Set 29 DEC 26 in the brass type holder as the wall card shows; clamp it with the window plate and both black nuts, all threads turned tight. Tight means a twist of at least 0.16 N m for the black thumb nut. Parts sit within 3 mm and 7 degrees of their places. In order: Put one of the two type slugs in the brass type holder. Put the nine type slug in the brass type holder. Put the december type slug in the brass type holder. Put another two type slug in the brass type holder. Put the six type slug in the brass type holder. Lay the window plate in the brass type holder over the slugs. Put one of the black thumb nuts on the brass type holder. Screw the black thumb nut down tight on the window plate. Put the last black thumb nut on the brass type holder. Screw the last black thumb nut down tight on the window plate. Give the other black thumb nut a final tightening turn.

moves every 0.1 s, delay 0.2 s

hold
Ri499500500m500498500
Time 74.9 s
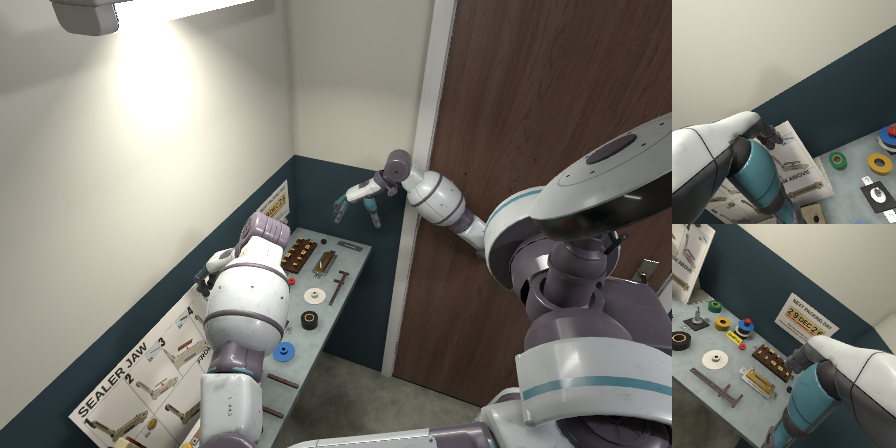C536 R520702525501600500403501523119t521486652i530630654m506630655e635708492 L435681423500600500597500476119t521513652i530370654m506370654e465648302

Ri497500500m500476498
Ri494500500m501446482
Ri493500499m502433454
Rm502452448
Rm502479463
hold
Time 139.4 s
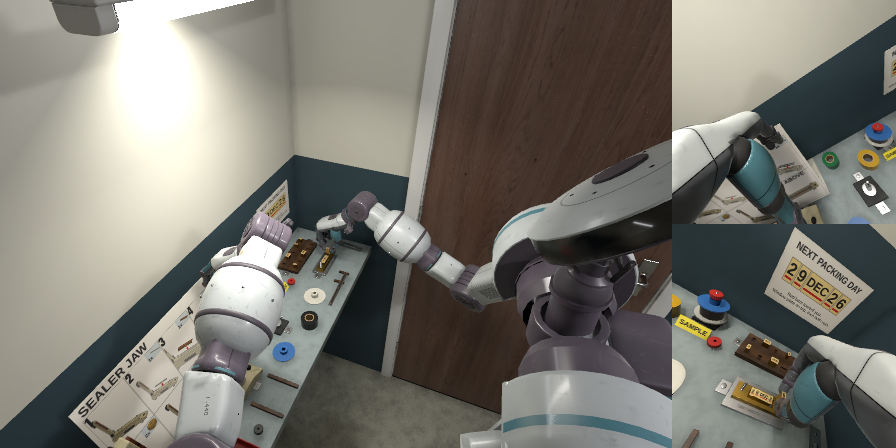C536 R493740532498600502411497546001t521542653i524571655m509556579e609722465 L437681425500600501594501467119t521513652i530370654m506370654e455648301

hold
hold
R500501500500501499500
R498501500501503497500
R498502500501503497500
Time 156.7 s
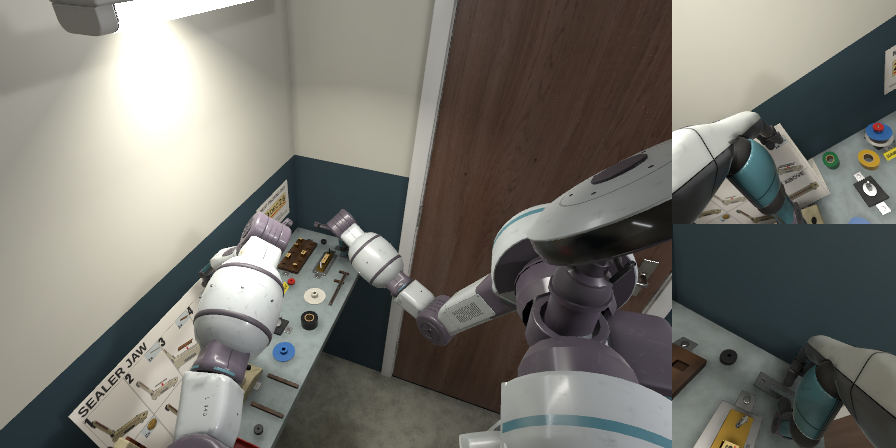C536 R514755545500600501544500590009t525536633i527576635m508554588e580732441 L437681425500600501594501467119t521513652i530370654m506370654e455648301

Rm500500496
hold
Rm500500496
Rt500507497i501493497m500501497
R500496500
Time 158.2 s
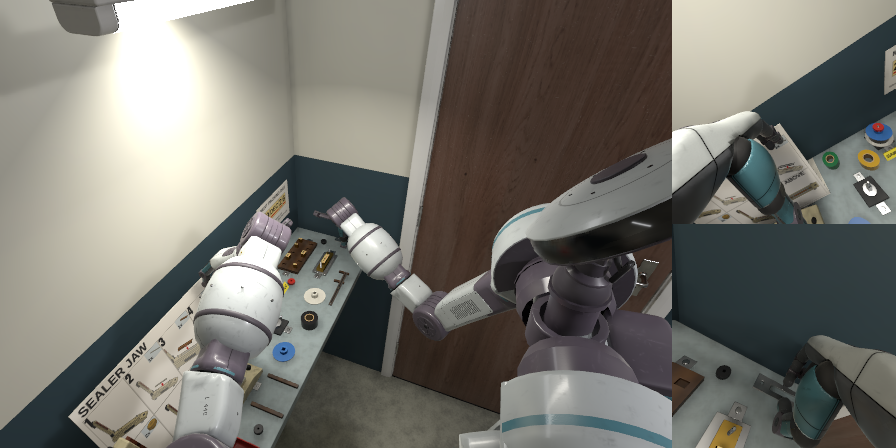C536 R513742545500600501544500590009t524536634i527576636m508555579e577730444 L437681425500600500594501467119t521513652i530370654m506370654e455648301

R494496494500483500500
R494498494500482500500e519503504
R492498495500481500500
R492500494500481500500
R492500493500482501500
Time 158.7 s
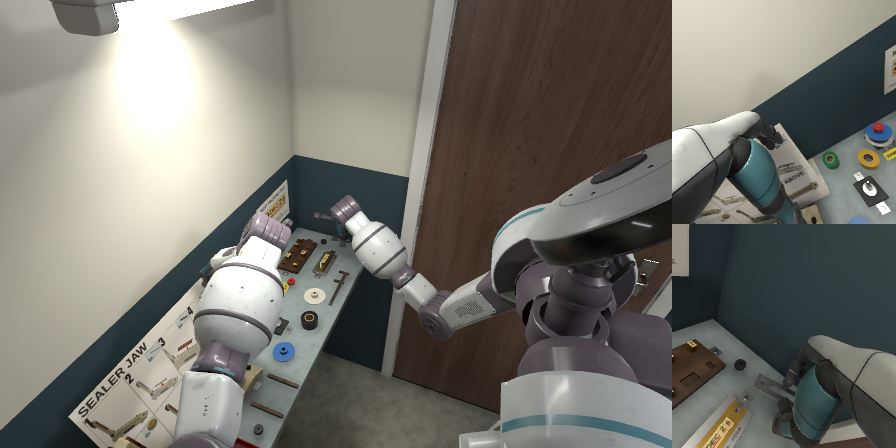C536 R510738542500600500519500598009t524536634i527576636m508555579e583731446 L437681425500600501594500467119t521513652i530370654m506370654e455648301

R492499493500482501500
R491500493500481500500
R491500493499481501500
R492500493499482501500
R492500493500482501500
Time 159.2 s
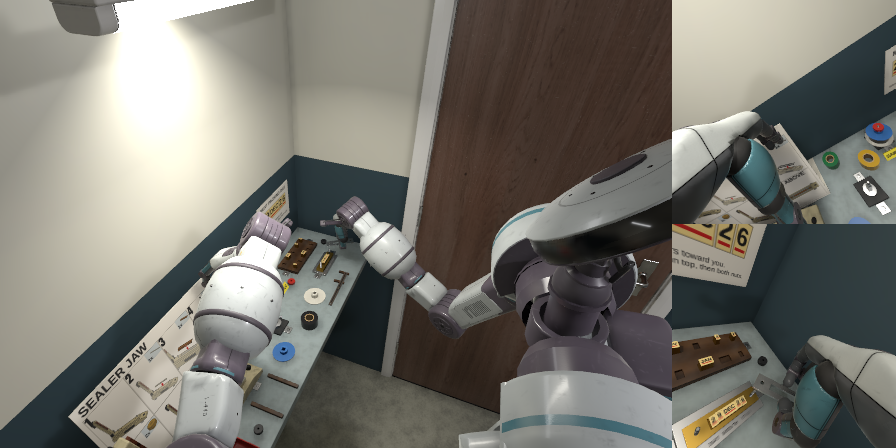C536 R505738538501600501484499599009t524536634i527576636m508555579e591731448 L437681425500600501594500467119t521513652i530370654m506370654e455648301

R491500492500481500500
R491500492499481500500t502508497
R491500493499482501500
R491500493499482501500
R492500493500481501500
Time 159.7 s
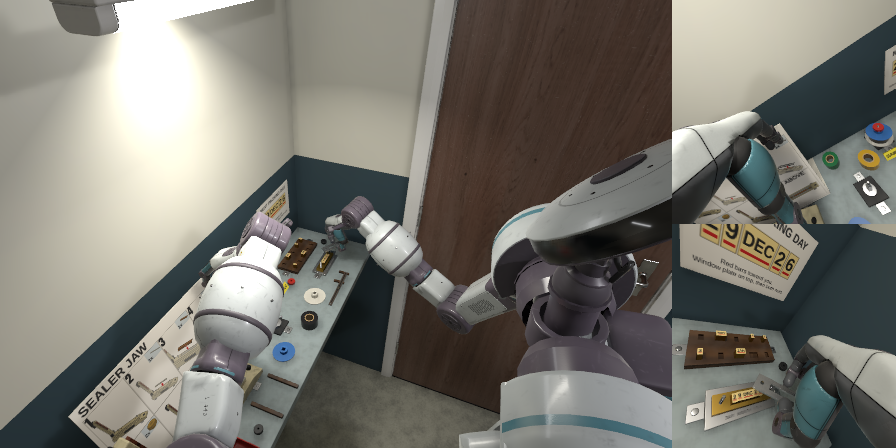C536 R500738534502600501452500588009t524536634i527576636m508555579e598730451 L437681425500600501594500467119t521513652i530370654m506370654e455648301

R492499494500481501500
R492500493499482501500
R491500494499482500500
R491501493499481500500
R493500494499481501500
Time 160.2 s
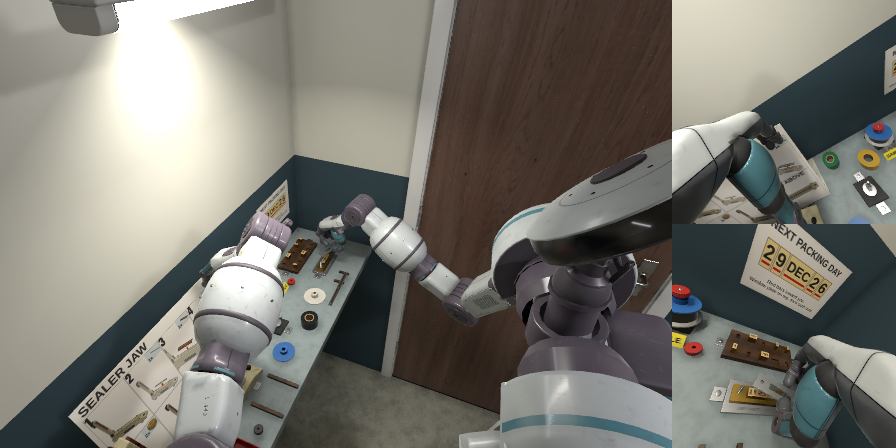C536 R496738530501600501425500566010t525536634i527576636m508555579e603728457 L437681425500600500594500467119t521513652i530370654m506370654e455648301

R495501496499482501500
R495506496500487500500
R494510496500492500500
R496510496
R498504499
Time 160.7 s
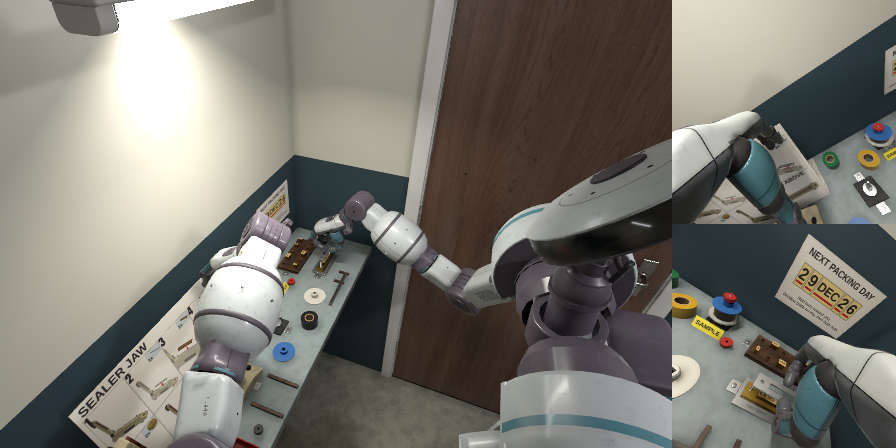C536 R492739528501600501408501539010t525536634i527576636m508555579e605724463 L437681425500600500594501467119t521513652i530370654m506370654e455648301

R500501500499500501500
hold
hold
hold
hold
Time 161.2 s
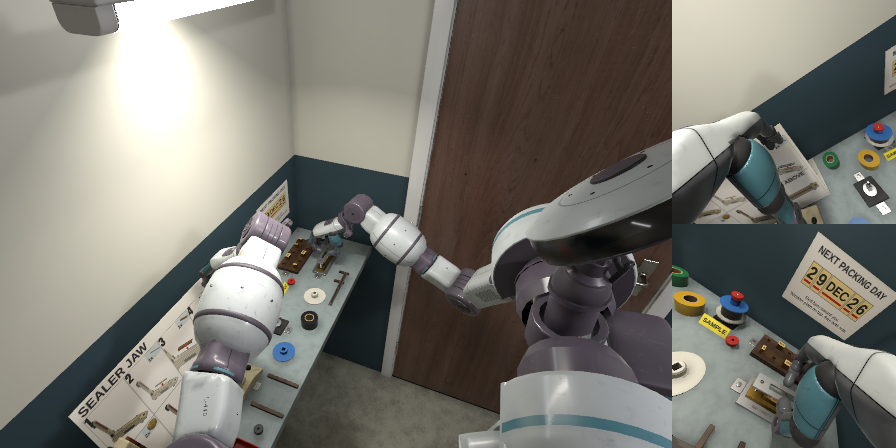C536 R491742527501600500407500537010t525536634i527576636m508555579e605724462 L437681425500600501594501467119t521513652i530370654m506370654e455648301

R500501501496500501500
R500503502492499503500
R500504502494499503500
R500505501497500501500
R500505501
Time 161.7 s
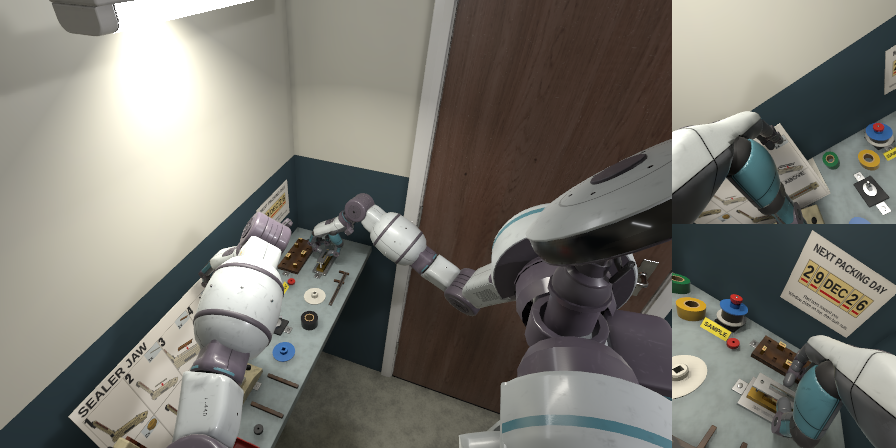C536 R491743527498600493407501536010t525536634i527576636m508555579e605724463 L437681425500600501594501467119t521513652i530370654m506370654e455648301

R500505500
R500505500
R500506500
R500505500
R500505500
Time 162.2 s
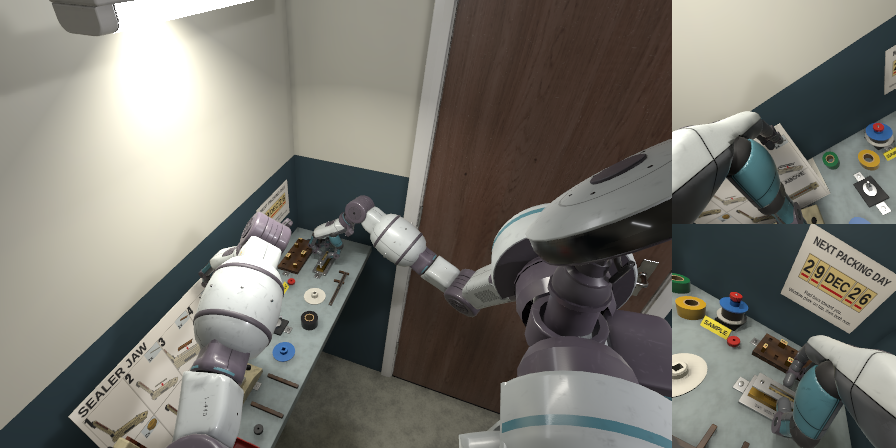C536 R491746527498600492407501536010t525536634i527576636m508555579e605724462 L437681425500600500594500467119t521513652i530370654m506370654e455648301

R500504500
R501503500
R501502500
hold
hold
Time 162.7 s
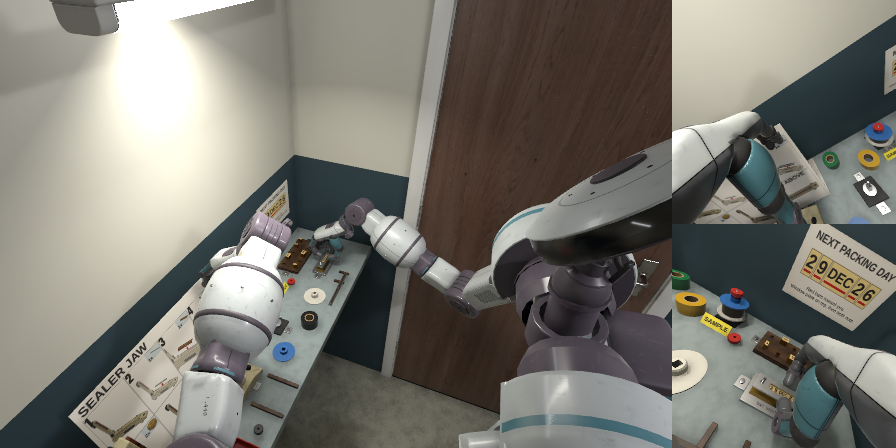C536 R491748527498600492407501536009t525536634i527576636m508555579e605725461 L437681425500600500594500467119t521513652i530370654m506370654e455648301

Rt501504498i501496498
Rt500501500i500499500
Rt500499500i500501500
hold
Rt500498500i500502500
Rt500498500
Rt500495500i499505500m500500501
Rt500493500i499509500m500499506
Rt500496500m500500507
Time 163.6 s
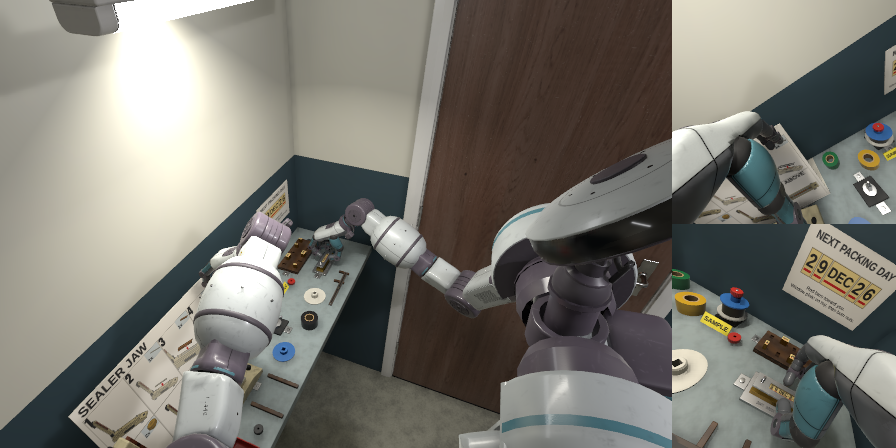C536 R491748527498600492407501536013t525534634i527578636m508555579e605725461 L437681425500600500594500467119t521513652i530370654m506370654e455648301

Rt499499500m500500507
Rm500500507
Rm500500506
R500496500m500500505
R500487500m500500503
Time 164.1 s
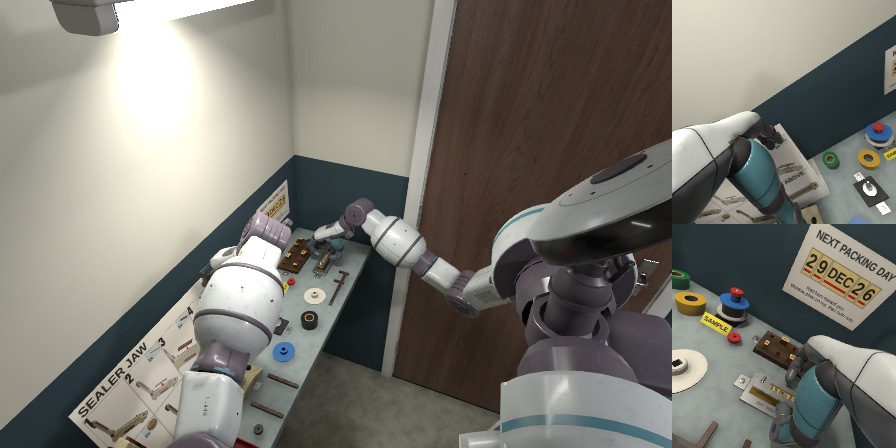C536 R491748527498600492407501536021t524529634i526587636m508555588e605725461 L437681425500600500594500467119t521513652i530370654m506370654e455648301

R500478500
R500472500
R500472500
R500477500
R499484500
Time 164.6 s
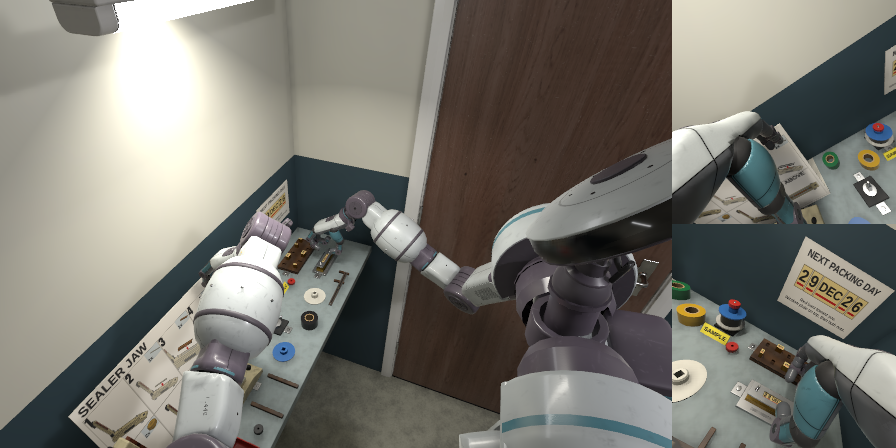C536 R491738527498600492407501536021t524529634i526587636m508555593e604723464 L437681425500600500594501467119t521513652i530370654m506370654e455648301

hold
hold
hold
hold
Rt500500501i499501501
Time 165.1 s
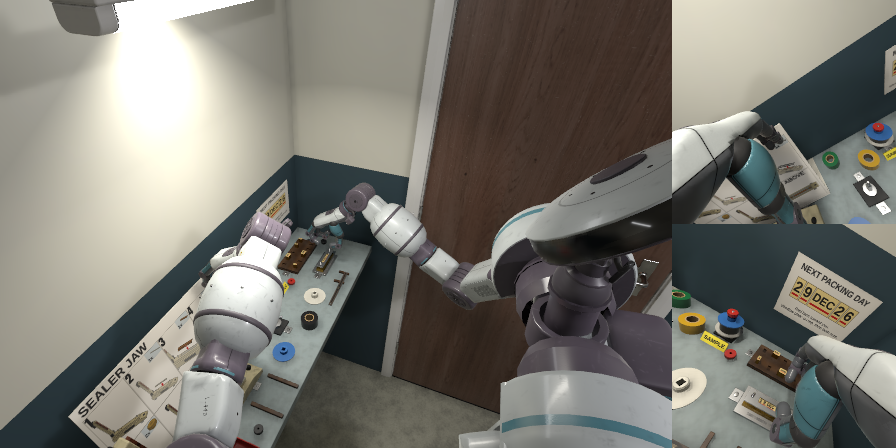C536 R491733527498600492407501536021t524529634i526587636m508555593e603721466 L437681425500600500594500467119t521513652i530370654m506370654e455648301

Rt501494508i498508510
Rt500480518i496524518
Rt501470518i497532515
Rt501468510i498532505
Rt498477501i500518499
Rt497488499
Rt497495499
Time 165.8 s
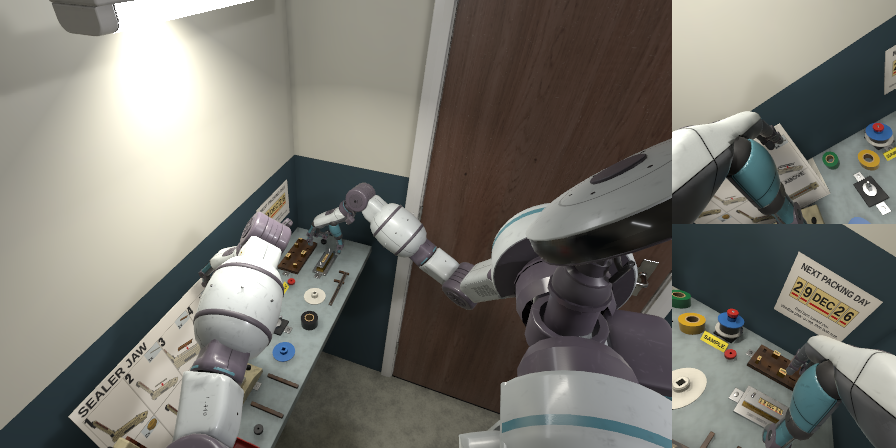C536 R491733527498600492407501536068t525500653i521622654m508555593e603721466 L437681425500600500594500467119t521513652i530370654m506370654e455648301

Rt498497499
hold
hold
R499500486501498500500t500505501i500496501
R498500471501496500500t500510502i500489502
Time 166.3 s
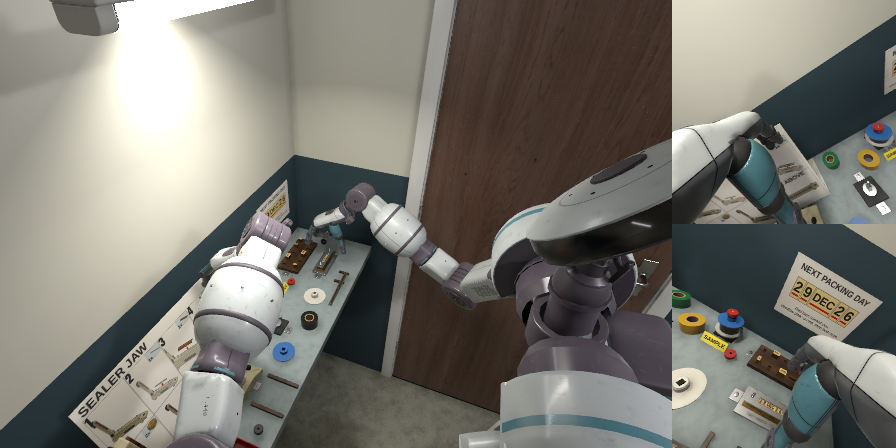C536 R491733527498600492407501536085t521486652i521629652m508555593e603721466 L437681425500600500594500467119t521513652i530370654m506370654e455648301

R497500457501495500500t500512501i500486502
R496498450500494500500t500512501i500486501e505512482
R495500446500493500500t500511500i500488500e504513481
R494500446500493500500t500511500i500489500e504512482
R495501446500493499500t500511500i500489500e504510484
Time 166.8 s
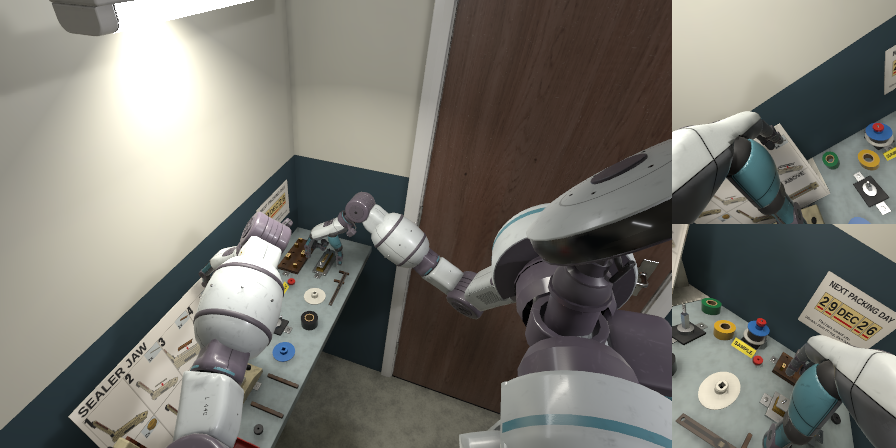C536 R490733511498600493404500529065t521499653i521614655m508555593e606725461 L437681425500600500594500467119t521513652i530370654m506370654e455648301

R495500446500493500500t500511500i500489500e502509484
R494500446500493500500t500510500i500489500e500509484
R493501446500493499500t500510500i500489500e498509484
R491499447500493500500t500509500i501489500e495508485
R490500447500494500500t500509500i500495500e493508484
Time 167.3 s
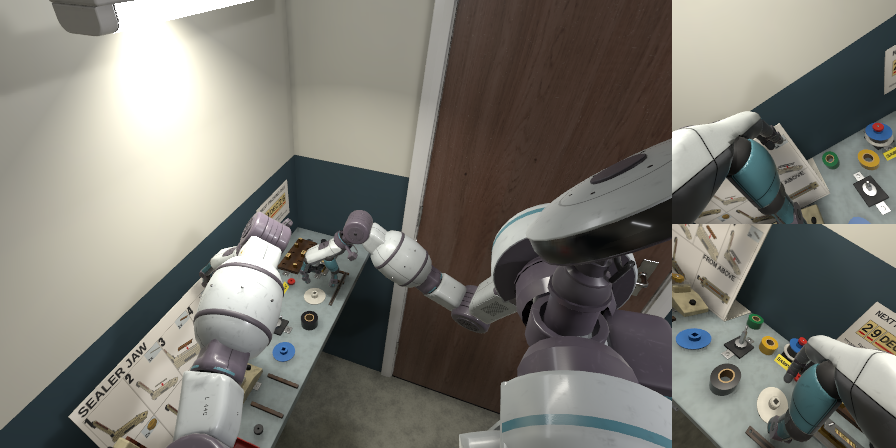C536 R487733479499600495401500516037t521517653i522595655m508555593e608731451 L437682425500600500594500467119t521513652i530370654m506370654e455649301

R489502447500494499500t500509500i500496500e491508484
R487499448501493500500t500501500i500496500m500500499e488506485
R486499448500492500500t500499500i500499500m500499500e486505485
R486502448500492500500t500501500i500499500m500500501e485506485
R484501448500492500500t500503500i500498500m500500501e482506485
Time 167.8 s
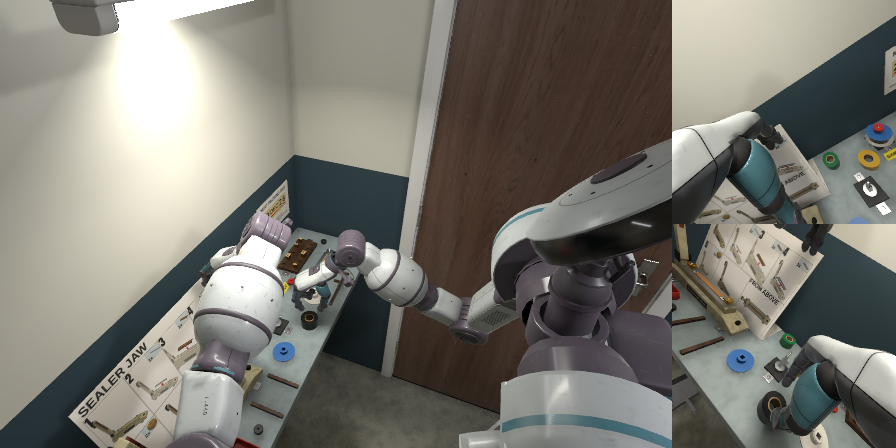C536 R481733451500600497400500504023t521527653i522586655m509554592e604735443 L437681425499600501594501467119t521513652i530370654m506370654e455648301

R482501448500493500500t501508499i501493499m500500498e479505484
R480499449501493500500t500503500i500501500m500500499e477503483
R481501449501493500500t500501500i500502500m500500501e477503482
R481500449500493500500m500500501e477503481
R481502449500493500500e477503480
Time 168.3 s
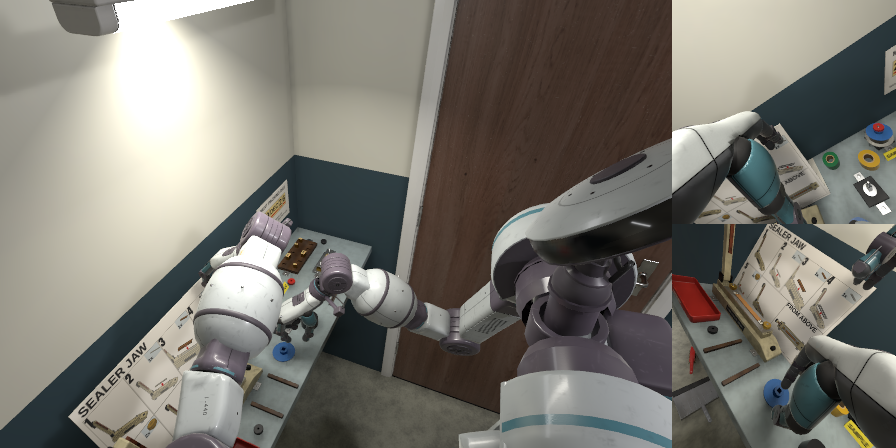C536 R473733425501600498400501491016t522532653i523582654m509554592e594737435 L437681425500600500594501467119t521513652i530370654m506370654e455648301

R480499450500493501500e476497493
R481501450500493500500e476494502
R480500450500493500500e473491508
R480500450500493501500e471490505
R481500449500493501500e470489505
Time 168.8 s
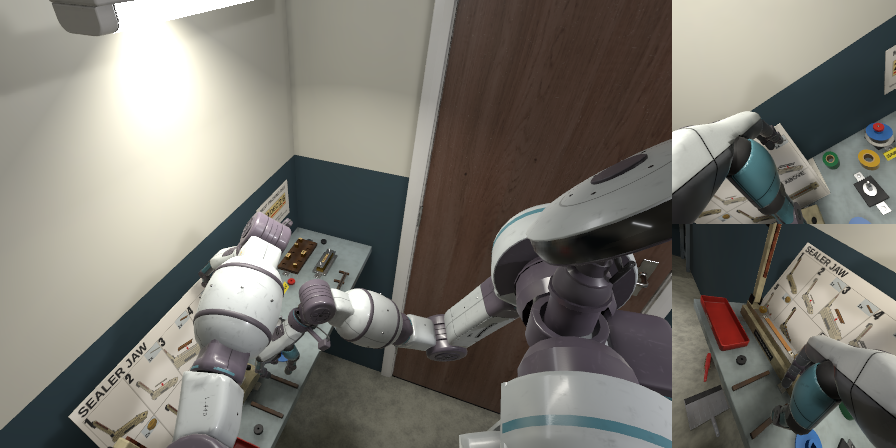C536 R461734396501600500403501477019t522531653i523585655m509554593e580737429 L437681425500600500594500467119t521513652i530370654m506370654e455648301

R482502451500493500500e470489502
R484510460500494500500e478491501
R488518471499496501500e487492508
R495522485499498501500e499496510
R499521497
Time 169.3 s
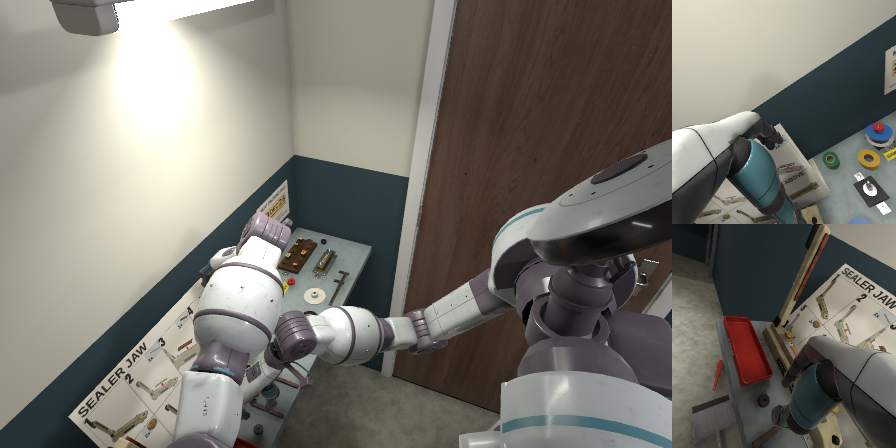C536 R452737371501600502406502466019t522531653i523585655m509554593e564731430 L437681425500600501594501467119t521513652i530370654m506370654e455648301

R500513501
hold
R500501500
hold
hold
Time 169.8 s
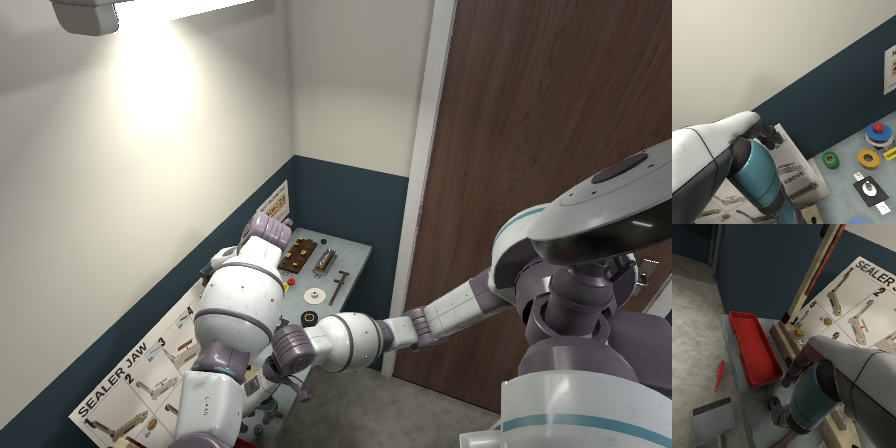C536 R451744369501600501406501465019t522531653i523585655m509554593e565730433 L437681425500600500594501467119t521513652i530370654m506370654e455648301

hold
R503505502499500500500
R504510502
R503513502
R501512501
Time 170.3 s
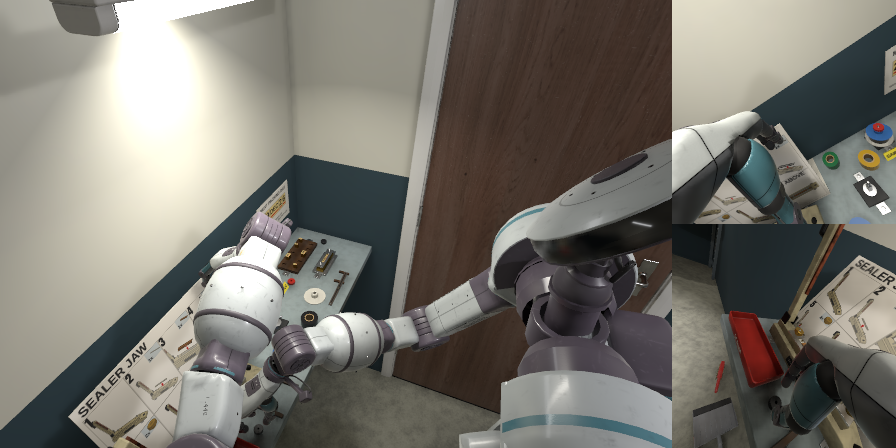C536 R452745369501600500406501465019t522531653i523585655m509554593e566731433 L437681425500600501594500467119t521513652i530370654m506370654e455648301

R501509500
hold
hold
hold
R499501500
R499503500
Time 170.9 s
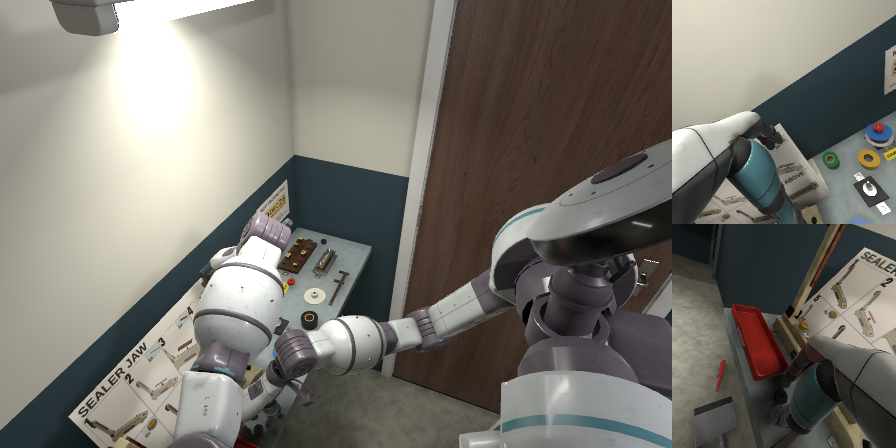C536 R452749370501600500406501465019t522531653i523585655m509554593e569732433 L437681425500600500594501467119t521513652i530370654m506370654e455648301

R499504499
R500504499
R500504500
R500500500
hold
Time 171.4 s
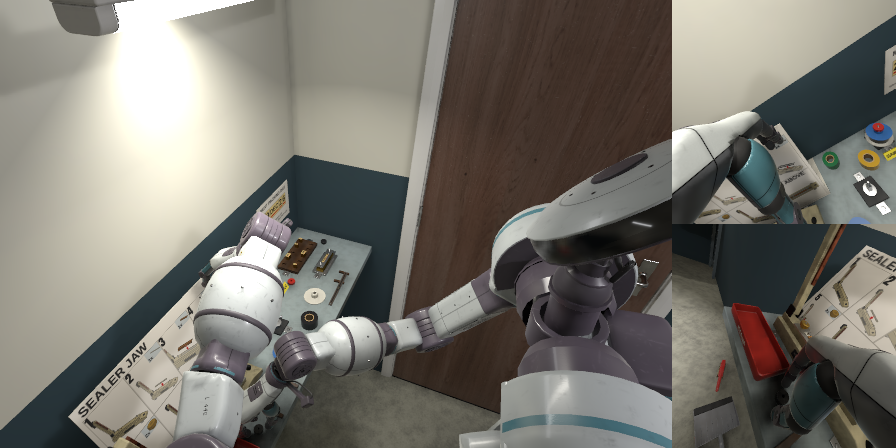C536 R452751370501600500406501465019t522530653i523585654m509554593e569732433 L437681425500600500594500467119t521513652i530370654m506370654e455648301

hold
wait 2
Ri499501501
Rt500503500i500499500
Rt500506500i500496500
Ri501494500
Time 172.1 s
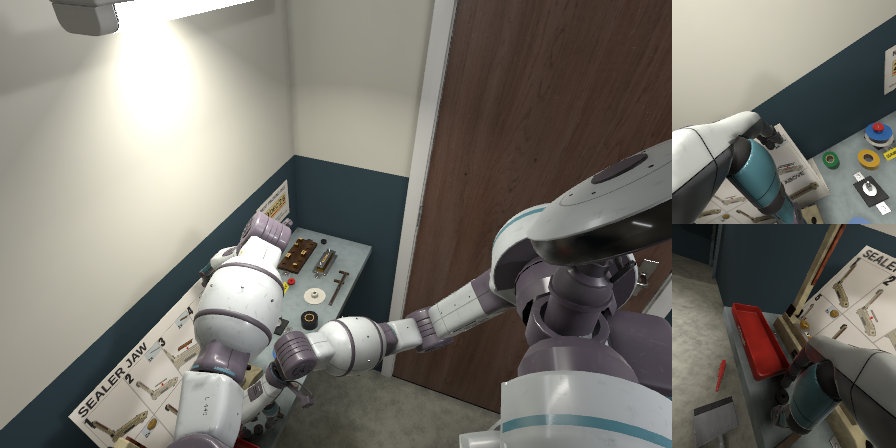C536 R452751369501600500406501465019t522531653i523585655m509554593e569732433 L437681425500600500594500467119t521513652i530370654m506370654e455648301

Rt500505500
Rt500504500i501495500
Rt500504500i501494500
Rt499504500i500494500
Rt500502499i500496499
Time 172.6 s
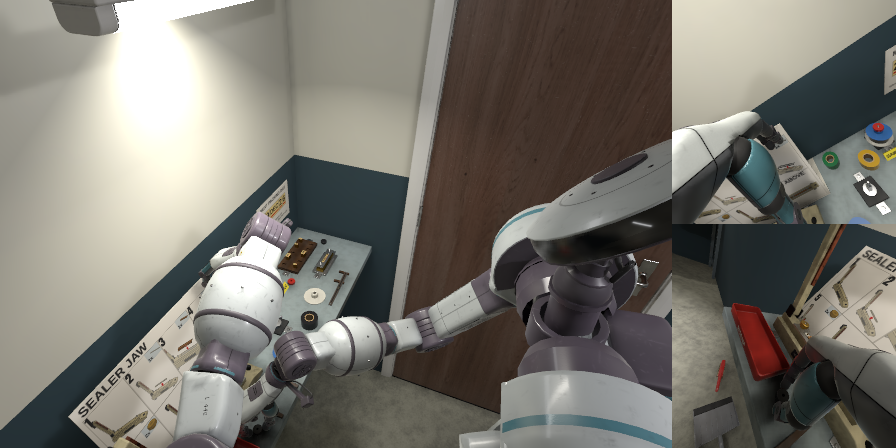C536 R452750370501600500406501465009t522537653i523580655m509554593e569732433 L437681425500600500594500467119t521513652i530370654m506370654e455648301

Rt501506498i501494498m500500497
Rt501509497i501491497m500499496
R500498501
R500490501t501510498i501490497m500500496
R500481500m500500496
